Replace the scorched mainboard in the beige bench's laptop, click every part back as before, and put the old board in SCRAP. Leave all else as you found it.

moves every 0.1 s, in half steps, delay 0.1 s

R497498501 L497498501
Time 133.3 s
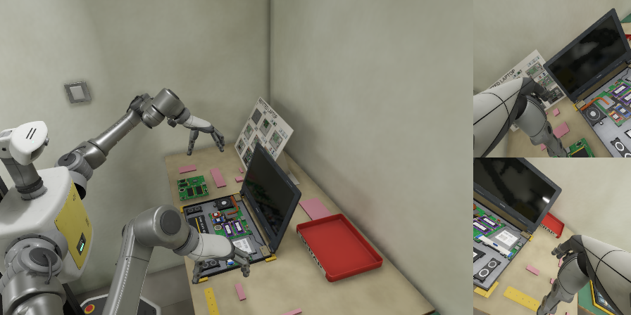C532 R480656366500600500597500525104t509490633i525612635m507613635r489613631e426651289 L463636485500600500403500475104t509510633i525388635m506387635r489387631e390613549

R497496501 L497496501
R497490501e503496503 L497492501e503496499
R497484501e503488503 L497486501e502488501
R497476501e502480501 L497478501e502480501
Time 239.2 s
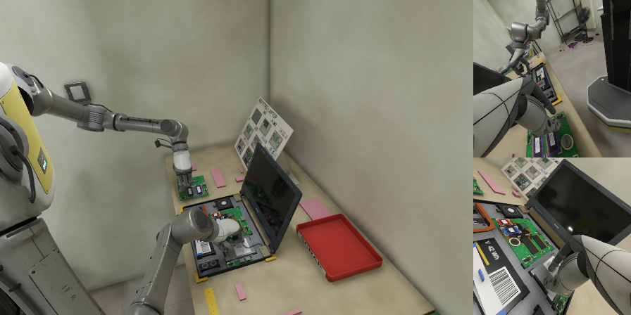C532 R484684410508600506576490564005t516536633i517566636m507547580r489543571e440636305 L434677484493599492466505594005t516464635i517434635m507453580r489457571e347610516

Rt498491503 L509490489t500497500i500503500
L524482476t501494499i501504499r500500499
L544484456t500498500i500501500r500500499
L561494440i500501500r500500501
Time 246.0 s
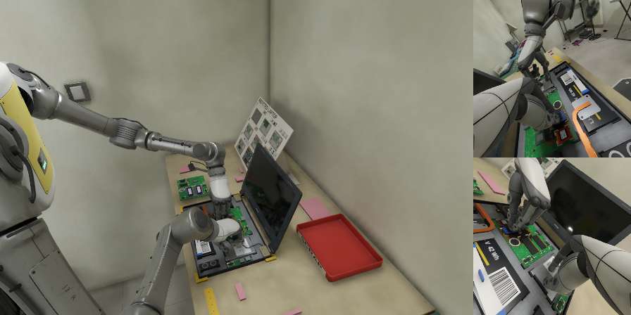C532 R484683410507600507576490564005t516536634i517566636m507547580r489543571e440636305 L473682445493600494466503594000t518455635i518442636m507452568r489453560e388618492

L500488500t506460477
L498482499t506460477
L497486501t506460477
Lt506460477
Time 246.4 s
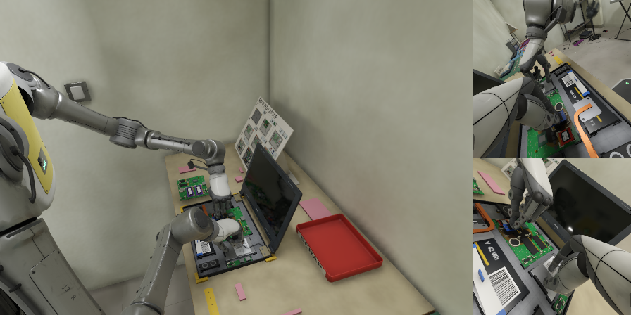C532 R484683410507600507576490564005t516536634i517566636m507547580r489543571e440636305 L473679445493600494466503594000t518455635i518442636m507452568r489453560e388617493

Lt506460477
Lt506460477
Rt498491502 Lt506460477
Lt506460477
L496490505t506460477
L490472513t506460477
L476468533t506460477
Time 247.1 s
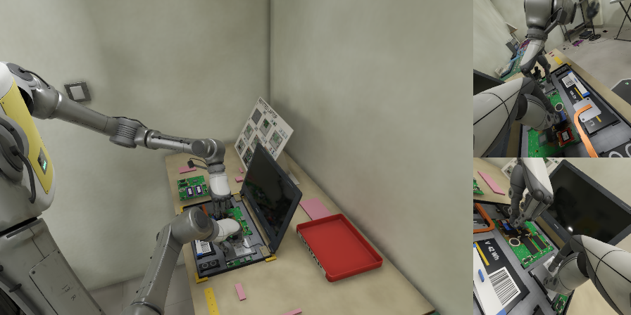C532 R484683410507600507576490564005t516536634i517566636m507547580r489543571e440636305 L473679445493600494466503594000t518455635i518442636m507452568r489453560e387617494

L456482561499500502500t506460477
L440496583t506460477
L434500591t506460477
L434500591499500502500t506460477
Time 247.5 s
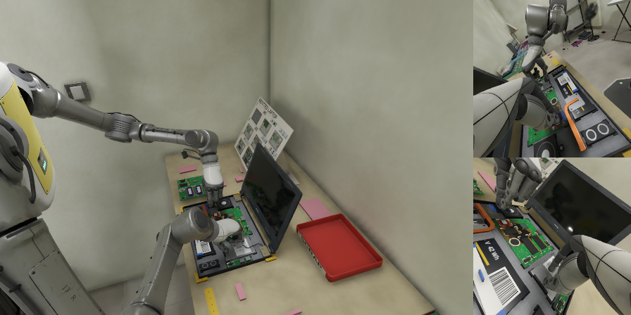C532 R484683410507600507576490564004t516536634i517566636m507547580r489543571e440636305 L465674457492600494466503594000t518455635i518442636m507452568r489453560e379615502

L434500591498500504500t506460477
L435500589t506460477
L435500589498502504500t506460477
L435500589t506460477e448470536
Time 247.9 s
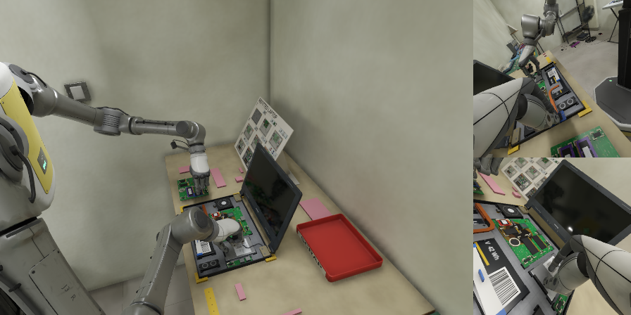C532 R484683410507600507576490564004t516536634i517566636m507547580r489543571e440636305 L450674476491599493466504594000t518455634i518442636m507452568r489453560e364612511

L434500591t506460477
L438504586t506460477
L445512576t506460477
L459524556500500504500t506460477
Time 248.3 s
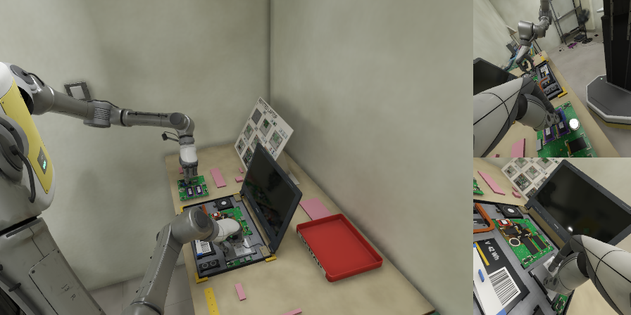C532 R484683410507600507576490564005t516536634i517566636m507547580r489543571e440636305 L437675495491599492467504594000t518455635i518442636m507452568r489453560e353606518

L481534527t506460477
L494532508t506460477
Lt506460477
Lt506460477
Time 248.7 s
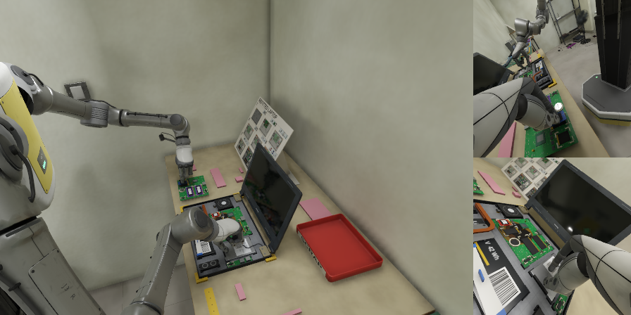C532 R484683410507600506576490564005t516536634i517566636m507547580r489543571e440636305 L431681503489599492467504594000t518455635i518442636m507452568r489453560e351607518

Lt506460477
Rt499492502 Lt506460477
Lt506460477
Lt506460477
L502500496t506460477
Lt506460477
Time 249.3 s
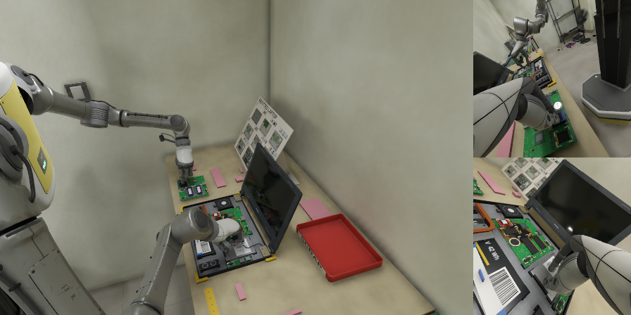C532 R484683410507600506576490564004t516536634i517566636m507547580r489543571e440636305 L431681502489599493467503594000t518455635i518442636m507452568r489453560e351607518

Lt506460477
L501498498t506460477
Lt506460477
Lt506460477
L500504500501502498500t506460477
L499510502t506460477
L497510501t506460477
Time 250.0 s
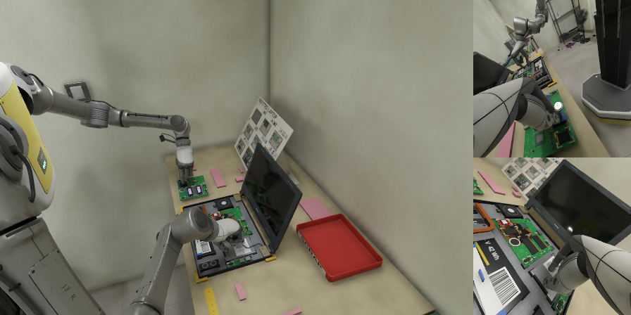C532 R484683410507600506576490564004t516536634i517566636m507547580r489543571e440636305 L432681502489599493467503594000t518455635i518442636m507452568r489453560e351607518

L500506500t506460477
Lt506460477
L501500498t506460477
Lt506459476
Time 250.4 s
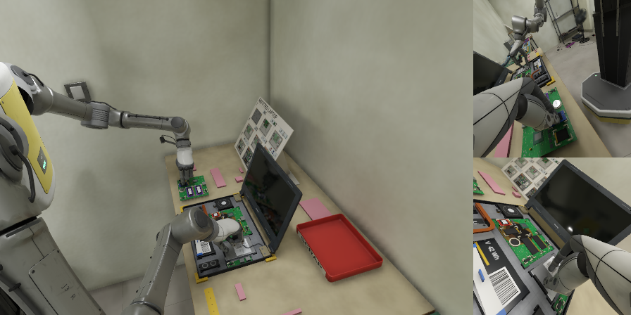C532 R484683410507600506576490564004t516536634i517566636m507547580r489543571e440636305 L431683503490599493468503595000t518455635i518442636m507452568r489453560e351608517

Lt506459476
Lt505460478i508539476
Lt503470485i506529484m500500502r500501503
Lt500492495i501510495m500500505r500503507
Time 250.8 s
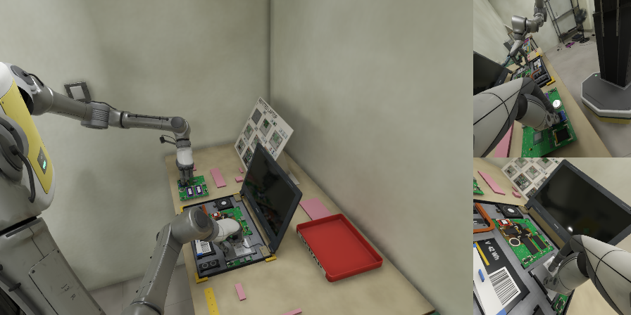C532 R484683410507600506576490564004t516536634i517566636m507547580r489543571e440636305 L431683503490599493468503595000t518455635i518442636m507452568r489453560e351608517

Lt499507499i499495499m500503509r500502506
Lt499509500i499492500m500501509r500502508
Lt499509501i499491501
Lt499505501i499495501m500500503
